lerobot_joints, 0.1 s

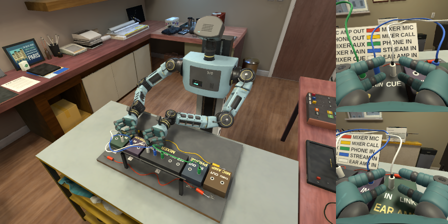R joints 20 51 -29 108 -4 -23 145, 643 -252 106, 97 22 -7, 23 -97 5, 22, tips 19 -19 109, 19 19 109, -19 19 109, -19 -19 109. L joints 46 -5 -65 75 -44 -65 164, 641 -86 105, 100 -1 -4, -1 -100 -7, 23, tips 19 19 109, 19 -19 109, -19 -20 110, -19 19 110. Torso joints 573. Base. Camera 1132 319 777, -68 -40 -61, -48 88 -4
{"right_j1.pos": 20.5, "right_j2.pos": 51.3, "right_j3.pos": -28.9, "right_j4.pos": 107.9, "right_j5.pos": -4.4, "right_j6.pos": -22.6, "right_j7.pos": 145.2, "right_grip.pos": 20, "right_thumb_x.pos": 18.6, "right_thumb_y.pos": -19.1, "right_thumb_z.pos": 109.4, "right_index_x.pos": 18.6, "right_index_y.pos": 19.4, "right_index_z.pos": 109.1, "right_middle_x.pos": -18.6, "right_middle_y.pos": 19.1, "right_middle_z.pos": 109.5, "right_ring_x.pos": -18.6, "right_ring_y.pos": -19.5, "right_ring_z.pos": 109.5, "left_j1.pos": 46.3, "left_j2.pos": -5.3, "left_j3.pos": -64.7, "left_j4.pos": 74.8, "left_j5.pos": -43.7, "left_j6.pos": -65.1, "left_j7.pos": 164.0, "left_grip.pos": 20, "left_thumb_x.pos": 18.6, "left_thumb_y.pos": 19.2, "left_thumb_z.pos": 109.5, "left_index_x.pos": 18.6, "left_index_y.pos": -19.5, "left_index_z.pos": 109.1, "left_middle_x.pos": -18.6, "left_middle_y.pos": -19.9, "left_middle_z.pos": 109.5, "left_ring_x.pos": -18.6, "left_ring_y.pos": 19.5, "left_ring_z.pos": 109.6, "t1.pos": 572.7, "forward.pos": 0.0, "left.pos": 0.0, "turn_left.pos": 0.0}

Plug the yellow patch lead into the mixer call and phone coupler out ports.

{"right_j1.pos": 25.1, "right_j2.pos": 63.6, "right_j3.pos": -32.0, "right_j4.pos": 122.6, "right_j5.pos": 11.5, "right_j6.pos": -44.1, "right_j7.pos": 144.9, "right_grip.pos": 20, "right_thumb_x.pos": 18.6, "right_thumb_y.pos": -19.9, "right_thumb_z.pos": 109.5, "right_index_x.pos": 18.6, "right_index_y.pos": 19.8, "right_index_z.pos": 109.3, "right_middle_x.pos": -18.6, "right_middle_y.pos": 19.4, "right_middle_z.pos": 109.7, "right_ring_x.pos": -18.6, "right_ring_y.pos": -20.0, "right_ring_z.pos": 109.4, "left_j1.pos": 43.8, "left_j2.pos": 7.0, "left_j3.pos": -63.2, "left_j4.pos": 97.5, "left_j5.pos": -28.3, "left_j6.pos": -69.2, "left_j7.pos": 145.9, "left_grip.pos": 20, "left_thumb_x.pos": 18.6, "left_thumb_y.pos": 20.0, "left_thumb_z.pos": 109.5, "left_index_x.pos": 18.6, "left_index_y.pos": -18.9, "left_index_z.pos": 108.9, "left_middle_x.pos": -18.6, "left_middle_y.pos": -19.7, "left_middle_z.pos": 109.6, "left_ring_x.pos": -18.6, "left_ring_y.pos": 19.1, "left_ring_z.pos": 109.9, "t1.pos": 573.2, "forward.pos": 0.0, "left.pos": 0.1, "turn_left.pos": 0.0}
